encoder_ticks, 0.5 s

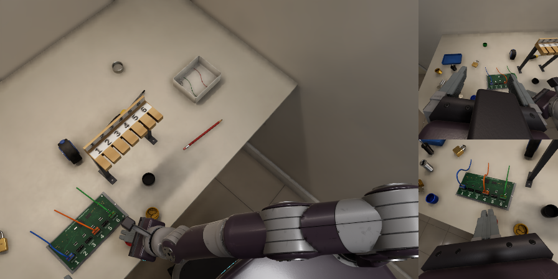R joints -60 24 88 37 56 -12 137, 349 231 103, 46 44 -77, 69 -73 0, 2. L joints 77 1 36 138 -70 -58 -4, 293 401 316, 85 14 -50, 9 -99 -13, 94. Torso joints 810. Base. Camera 218 177 1025, 25 -29 -92, -54 -83 11
1367,2319,3044,2471,2688,1909,3610,2,2920,2063,2463,3616,1256,1385,2003,94,810,0,0,2048

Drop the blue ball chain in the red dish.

1369,2408,3040,2407,2608,1896,3691,6,2920,2056,2455,3621,1250,1388,2014,94,806,0,0,2048
